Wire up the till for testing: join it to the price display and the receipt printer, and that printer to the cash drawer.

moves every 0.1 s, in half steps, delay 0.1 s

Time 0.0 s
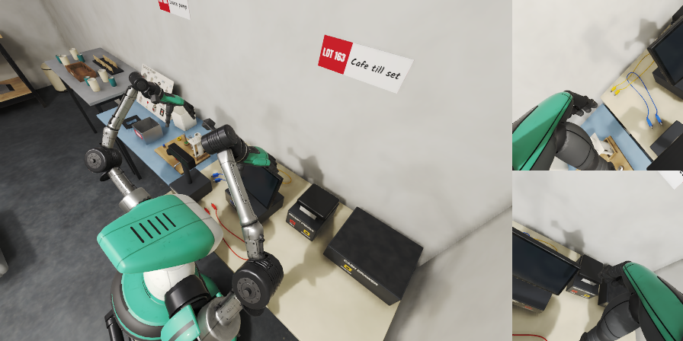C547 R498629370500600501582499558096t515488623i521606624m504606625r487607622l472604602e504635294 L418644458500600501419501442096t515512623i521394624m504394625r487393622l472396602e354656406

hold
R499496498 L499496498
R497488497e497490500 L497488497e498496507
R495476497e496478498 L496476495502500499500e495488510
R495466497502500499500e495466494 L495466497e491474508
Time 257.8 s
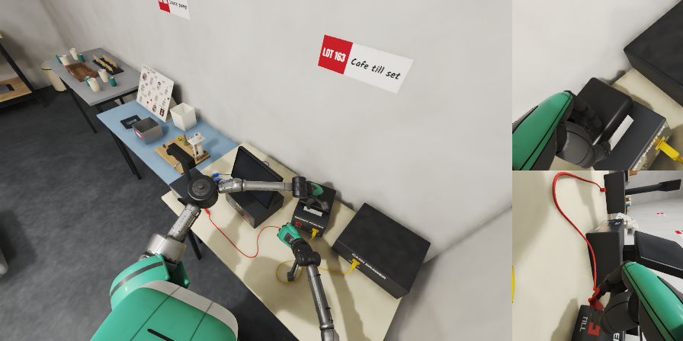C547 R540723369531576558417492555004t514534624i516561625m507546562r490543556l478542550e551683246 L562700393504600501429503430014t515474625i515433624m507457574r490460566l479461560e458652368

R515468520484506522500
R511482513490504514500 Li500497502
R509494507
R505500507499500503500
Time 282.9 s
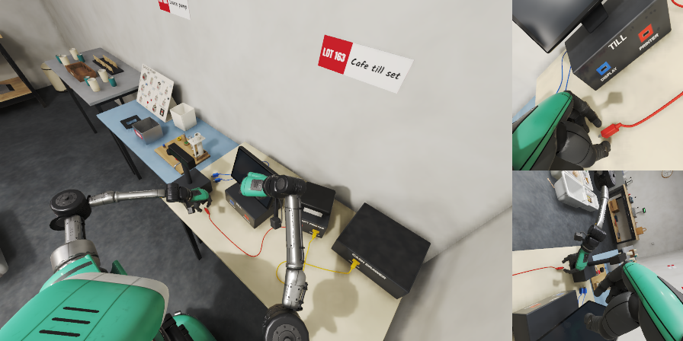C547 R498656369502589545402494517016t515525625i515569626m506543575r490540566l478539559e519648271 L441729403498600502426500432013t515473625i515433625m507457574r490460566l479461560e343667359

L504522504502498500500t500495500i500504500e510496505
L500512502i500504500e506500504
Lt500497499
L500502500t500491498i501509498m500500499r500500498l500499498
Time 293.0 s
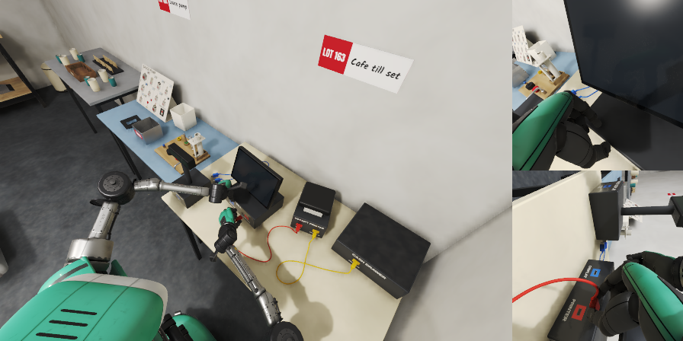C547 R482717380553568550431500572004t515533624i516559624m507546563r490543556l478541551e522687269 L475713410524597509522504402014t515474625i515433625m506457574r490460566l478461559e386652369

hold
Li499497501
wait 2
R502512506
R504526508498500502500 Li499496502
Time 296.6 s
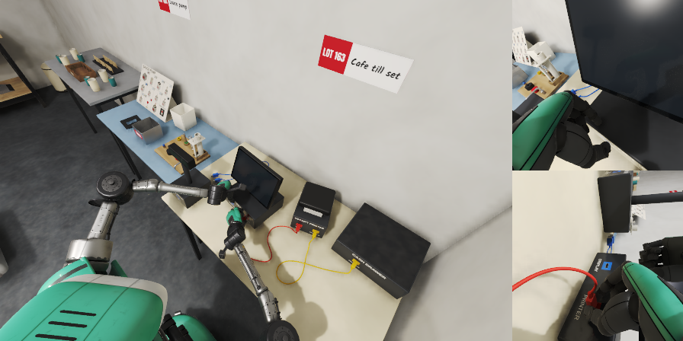C547 R488726386551570550430499572003t520534623i516559624m507546563r490543556l478541551e520690270 L474712408525596509521504402016t515474625i516429626m506457574r490460566l478461559e385652369

Li497501500
Li497502499
hold
Rt499528487i506471485 Li497503499
R510504505t499526489i505473487 L492532498i496503499
R510506503t499519493i504480492e504494500 L490534497i496504500
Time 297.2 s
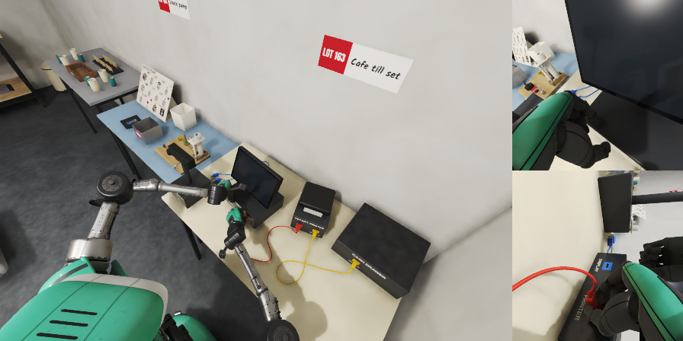C547 R488726386551570550430499572003t521535623i516559624m507546563r490543556l478541551e520690270 L474713408525596509520504402015t515474625i516430625m506457574r490460566l478461559e385652369

Rt499507498i501493498
R508504504t500499500i499500500 L488536495i497504500
R502504500t500499500i498501500 Li497505499
R494504496498502500500t500498500i499500500
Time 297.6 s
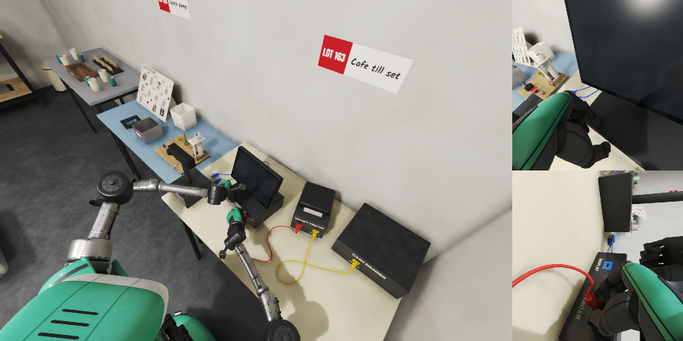C547 R489727386551570550431499572004t521534623i517561625m507546563r490543556l478541551e520689270 L475713408525596510520505402015t515474625i515430626m506457574r490460566l478461559e384652369

R483504491498504500500t500498500i500500499
R475504487t500499500i500498499 Li497505499
R475504487500502498500i500498499 Li498506499
R481502491t494498501i499501500m500498512r500498510l501498508
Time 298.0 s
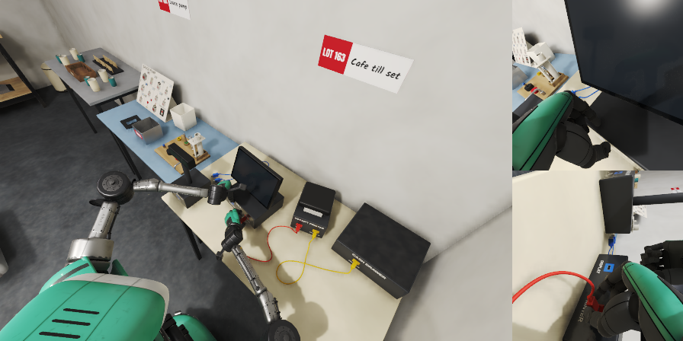C547 R486727384552570549432500573007t520531623i516562625m507546563r490543556l478541551e520690270 L475713409525596510520505402015t515474625i515431625m506457574r490460566l478461559e384652369

R490502497t495506499i500494498m500498510r500498509l501498507
Rt497515496i502486496m500499505r500499504l500499504
Rt501520493i503481493m500500497r500500497l500500498 Li498507499
Rt499498501i499504502m500500503r500500502l500500502
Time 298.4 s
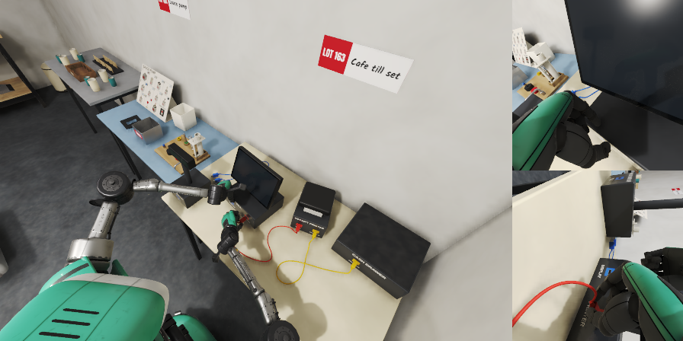C547 R484727382553569549432500574003t516533623i516560624m507543572r490540564l479539558e520691270 L475713409525596510520505402015t515474625i515431625m506457574r490460566l478461559e384652369

Rt499502500i500499500m500500502r500500502l500500501
Rt499503500i500498500m500501500r500501500l500500499
Rt499502500i500498500m500500497r500500497 Li498508499
Rt499502500m500500497r500500497
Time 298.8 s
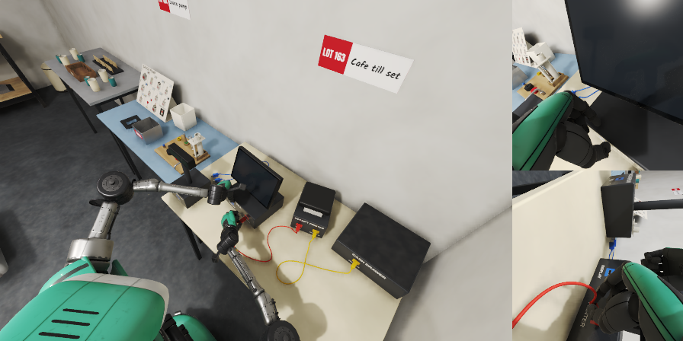C547 R483727382553569549432500574000t517538623i516556624m507544572r490541564l478539557e520691270 L475713409525596510520505402015t515474625i515431625m506457574r490460566l478461559e384652369

Rt499503499i500498499
Ri501497499
Li498509499
R506500508r500500501
R511498511m500500501l501500501
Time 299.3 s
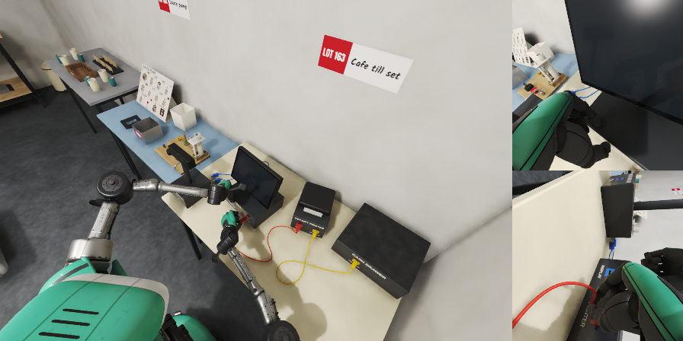C547 R483727382553570549432500574000t517539623i517556624m507544569r490541561l478539555e520691270 L475713409525596510520505402015t515474625i515431626m506457574r490460566l478461559e384652369

R515498515
R519498517t498503499 L490538495
R523500517t497504499i500496499
R527502519t497505499i500495499m500500499r500500499l500501499
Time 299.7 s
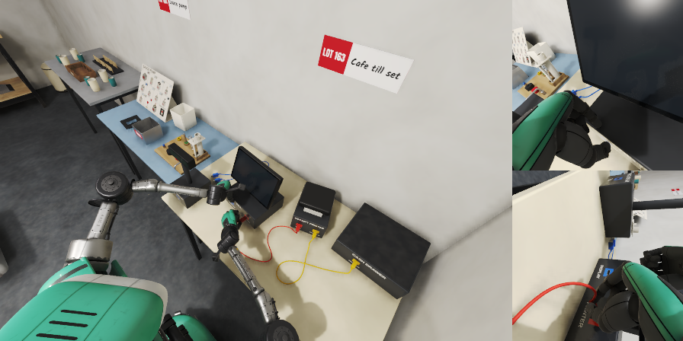C547 R484726383552570549432500573000t519539623i517556624m507544570r490541562l479539556e519690270 L474713409525596510520505402014t515474625i515434626m506457574r490460566l478461559e384652369

R531504520t496506499i500494498 L492538496490498505500
R533504520t496507498i500492497m500500498r500501498 L492538496
R535506522t496508497i501491496l500500499
R535506522t495509497i501489496 Li499506498
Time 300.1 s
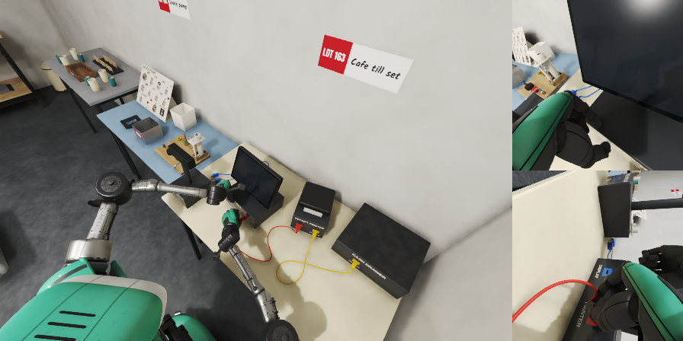C547 R484726383552570549431500573000t521540623i517556624m507544569r490541561l479540555e519690271 L474712408526596510520505402014t515474625i515433626m506457574r490460566l478461559e384652369

R537508522t495510497i501488496m500500499r499500499l500500499
R539508524t495511496i501487495m500500498r499500499
Rt496512496i502486495r500501498l500501499
Rt495514495i502486494
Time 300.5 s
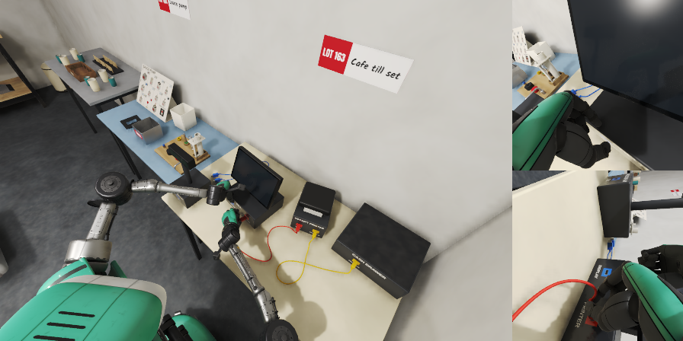C547 R484725384551570549431500573000t522540623i517556624m507544567r490541560l478540554e519690271 L474713408526596510520504402014t515474625i516432625m506457574r490460566l478461559e384652369

R539510522t495515494i502485493m500501499l500500499
Rt495516494i502483493m500501499r500500499 Li498507499
Li497507499
R541510522t496518493i503481492m500500498r499500499l501501499
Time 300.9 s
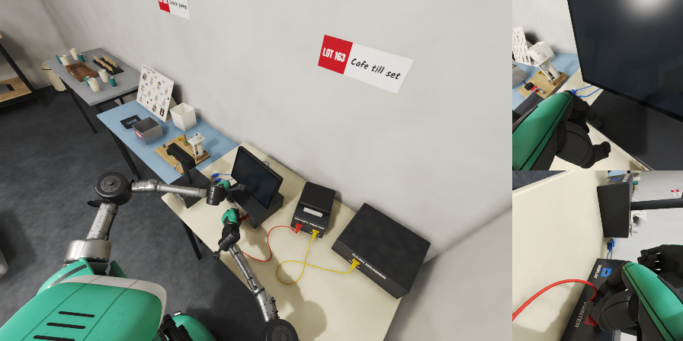C547 R484725384551570549431500573000t522540623i516556624m507544566r490542558l478541553e519689271 L474713408526596510520504402014t515474625i516432625m506457574r490460566l478461559e384652369

Rt496519492i504480491r499501498
R539512522t495521491i501479490l500501498
R533512520
R539508524 Li498507498
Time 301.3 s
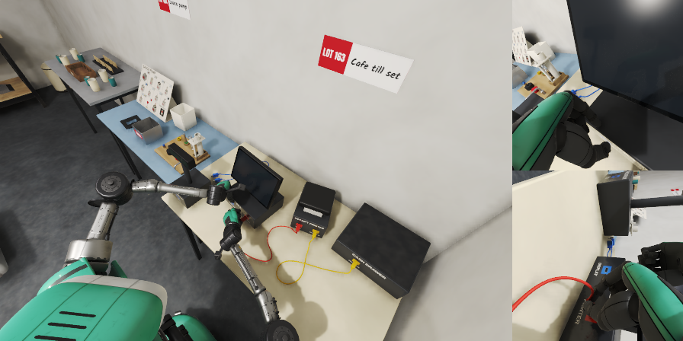C547 R485725384551571549431500573000t523540623i519555624m507544564r490543557l478542552e520689271 L474713408526596510520505402014t515474625i515432626m506457574r490460566l478461559e384652369

hold
R539508526
hold
hold
R539510526 Li499508499
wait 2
R533510520t495518492i501482492l500500501 L498536502
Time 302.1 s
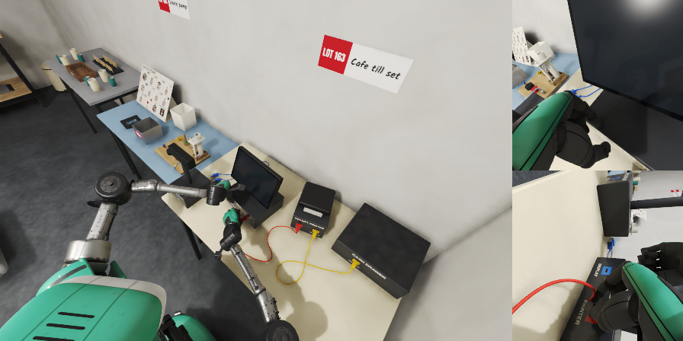C547 R485725384551571549431500572000t523540623i518555624m507544564r489543556l478542551e520689271 L474713408526596510520504402014t515474625i515432625m506457574r490460566l478461559e384652369

R527510515t494505497i500494497m499499504r500499504 L500536506
R521512509t492490501i497508500m499501507r501496506l501499504 L504536506
R510512503t490485502i493515501m499501508r501498505l501498505 L506536504i498504500
Rt491483502i495517502m500500506 L508536502i498502500
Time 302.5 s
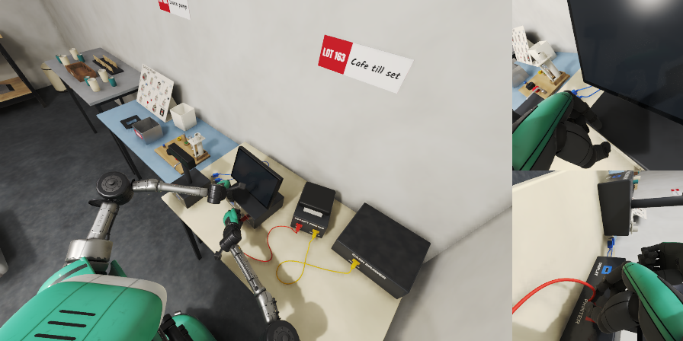C547 R485726383552570549432500573000t521537622i519556623m506544569r490540561l478541554e520690270 L473713410525596509522504402012t515474625i515437624m506457574r490460566l478461559e385652369

Rt494486501i496517502m500499504r500500502 Li498499501
Rt498496500i497506500m500500501r500499503l500500502 Li497497501
R502504504t501501500i499499500m500500501r500500502 Li497495502
Rr500500502l500500502 Lt500501500i497494502
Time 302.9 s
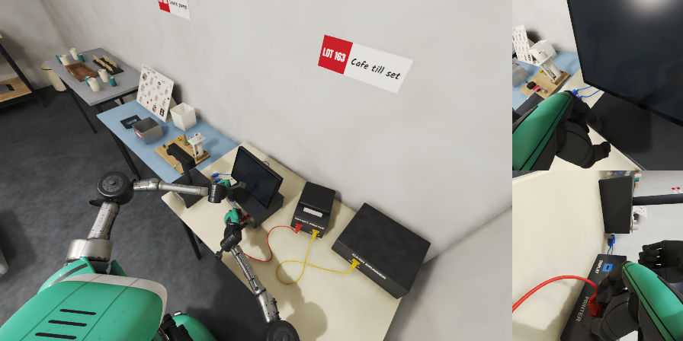C547 R487726384553569549432500574021t514522624i515573625m506544573r490540564l478540557e520690270 L473713410524597509522504403011t515474625i516439624m506457574r490460566l478461559e385652369

Ri500497500m500499501r500501502l501499502 Li497493502
Li497493502
Li496492502
Ri500499500 Li496491502
Li496490503
Li496489503
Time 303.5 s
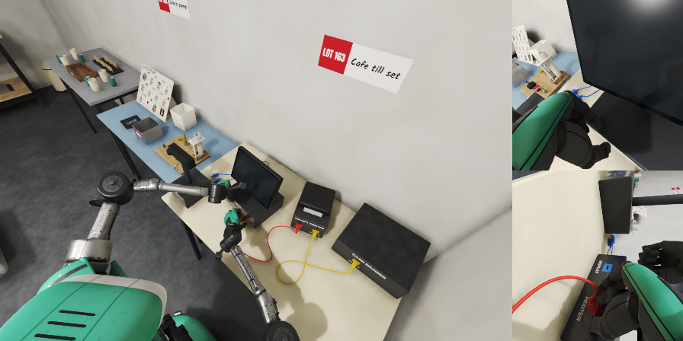C547 R486726383553569549432500574017t515524624i515570625m506543574r490540566l479539560e520690270 L474713409524597509522504403013t515474625i515437624m506457574r490460566l478461559e385652369

hold
R504508506 Li497488502
R506510508
R507510510 Li497487501
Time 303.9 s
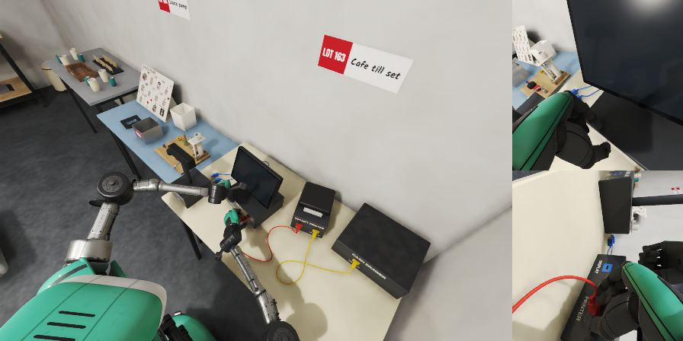C547 R486726383553569549432500574017t515524624i515570625m506543574r490540566l479539560e520690270 L474713409524597509522504403013t515474625i515436625m506457574r490460566l478461559e386652369

hold
Li497486502
Li497486502
R504504506 L506536504i497485502
R502496506 L504530504
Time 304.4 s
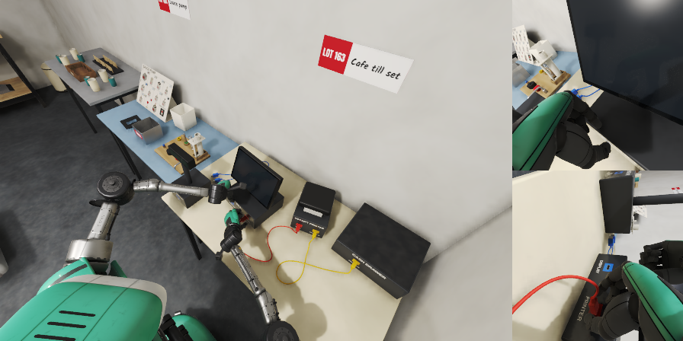C547 R487726384553569549432500574017t515524624i515570625m506543574r490540566l479539560e520690270 L474713409524597509522504403014t515474625i515435625m506457574r490460566l478461559e386652369

R502486506 L502524502i498485502
R502472504 L498510502i498485502
R502462502 L496496500i498485502
R500466502 L494480502
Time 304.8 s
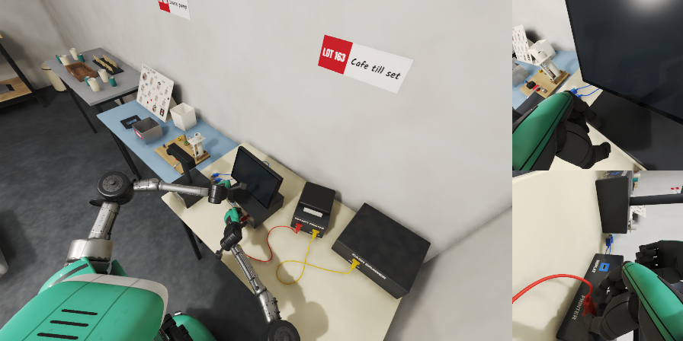C547 R487723384553569549432500574017t515524624i515570625m506543574r490540566l479539560e520689270 L474712408524597508522503402015t515474625i515432625m506457574r490460566l478461559e385652369

R496474500 L494466500
L496466498i502508499
R500496498 L500476498i502512499
L500490500i501512499
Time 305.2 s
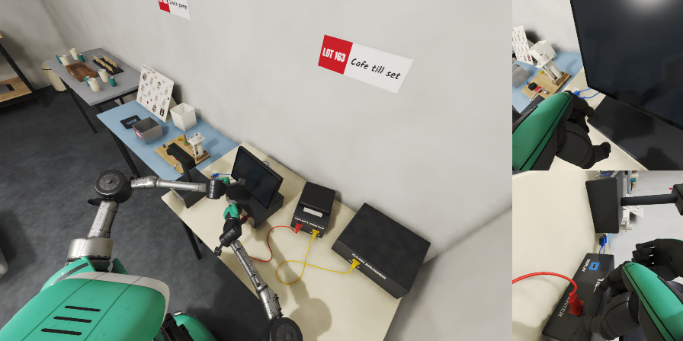C547 R486717384553570549432500574017t515524624i515570625m506543574r490540566l479539560e521686271 L473708409524597506521501402022t515475625i513419627m506457574r490460566l478461559e383650368

hold
R500502500 L500502500
hold
hold
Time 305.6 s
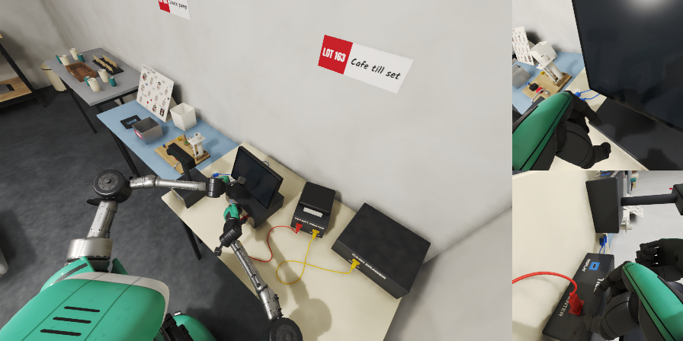C547 R487717384553570549432500574017t515524624i515570625m506543574r490540566l479539560e521686271 L473706409524597506521501402015t515475625i515432626m506457574r490460566l478461559e383650368

hold
R500500498
R498498496 L500502500
R496496494
L500502498
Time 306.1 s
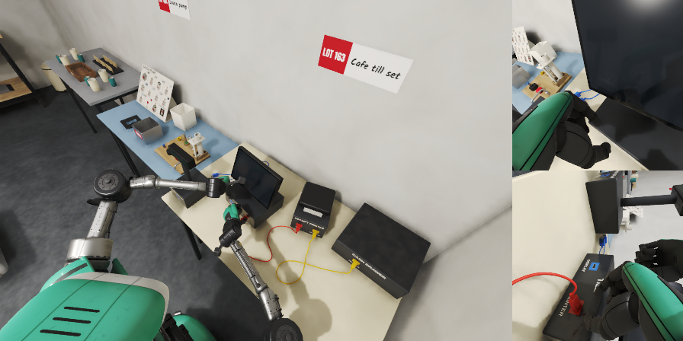C547 R486717383553570549432500574017t515524624i515570625m506543574r490540566l479539560e521686270 L473706409524597506521501402015t515475625i515432626m506457574r490460566l478461559e383650368

hold
hold
hold
R498490492500496496500t500498500i500501500 L496486494i500502500
R495478480501490488500 L489470489t500493498i501509498m500499500r500499499
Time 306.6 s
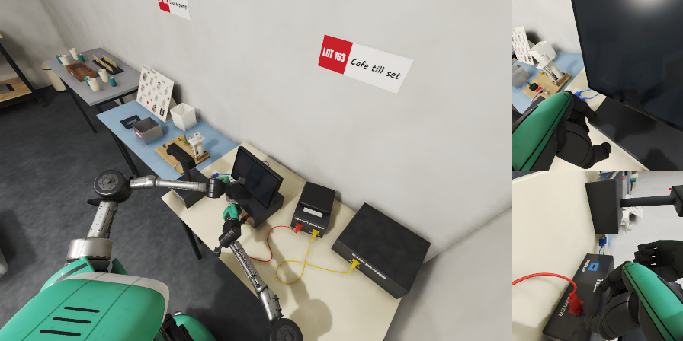C547 R486716383553569549432500573017t515524624i515570625m506543574r490540566l479539560e521686270 L473706408523597506521501402015t515475625i515432626m506457574r490460566l478461559e383650368

R492460466503482478500i500501500 L479444477t500498500i500503500r500499500
R487446455502474470500 L472422468t501494499i501507498e467470488
R485430443502468462500e532442468 L466402460t501488497i502512496m500500497r500500498l501499498e463464484
R484422433502464456500e532432462 L461394456t500501500i500498500m500500501r500500501l501500500e463466482
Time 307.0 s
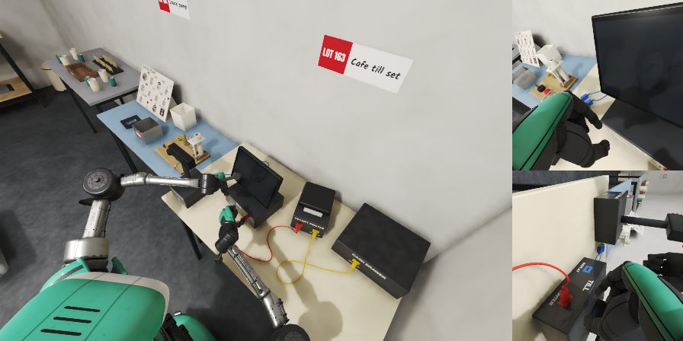C547 R484707376556559558423512562020t515522624i515571626m506543574r490540566l479539560e525681267 L468693403524597506521501402007t515470624i516438625m506456574r490459566l478461559e378646367

R484416429501462454500e530430456 L462398460l500500501
R484418431502460456500e525434455 L468412464m500500502
R487426439502464460500 L477436475i499496501
R489440449502470464500 L487460485
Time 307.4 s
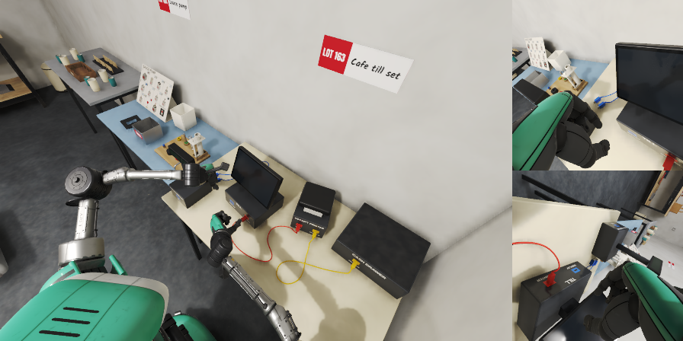C547 R481689362553539575416538539020t515522624i515571626m506543574r490540566l479539560e532667257 L461672395524597506521501402010t515471624i516436625m506456574r490460566l478461560e371640363

R494454464503480474500 L496480492
R497470478501488484500
R497484490500494492500 L500500500
hold
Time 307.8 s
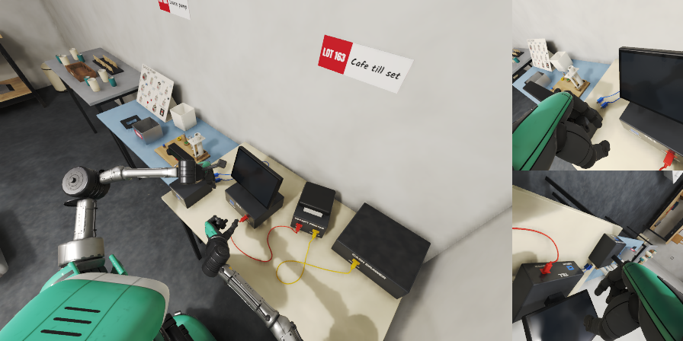C547 R480680355548529583419552528020t515522624i515571626m506543574r490540566l479539560e534659251 L460669393524597506521501402012t515472624i515435625m506456574r490459566l478461560e370638362

hold
R500500500
hold
B499502498
B498507494
B497512489
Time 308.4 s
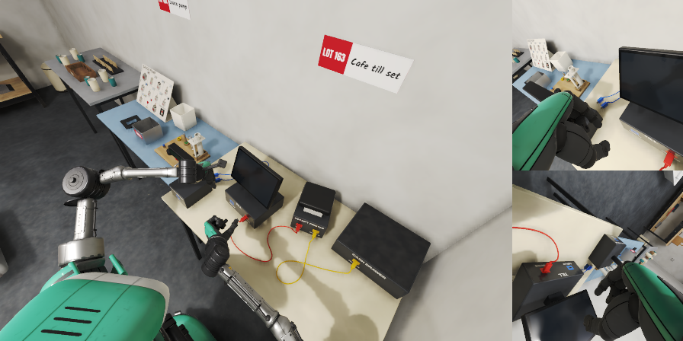C547 R480680355548530583420552528020t515522624i515571626m506543574r490540566l479539560e534659251 L460669393524597506521501402012t515472624i515435625m506456574r490459566l478461560e370638362

B495517485
B494521481
B493526476
B492530472
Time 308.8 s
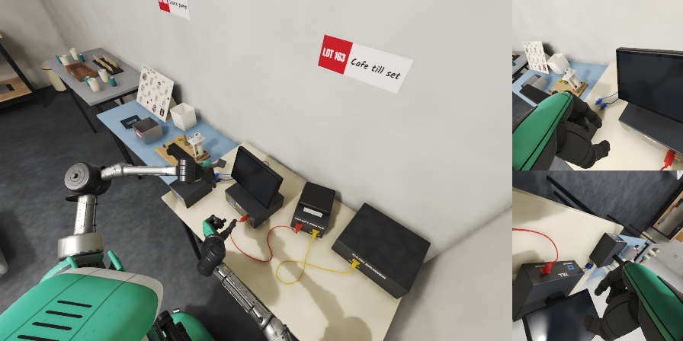C547 R478680355551530580421552531020t515522624i515571626m506543574r490540566l479539560e527659249 L460669394524597505517501401012t515472624i515435625m506456574r490459566l478461560e368638367

B490534469
B489538465
B489542462
B489545459
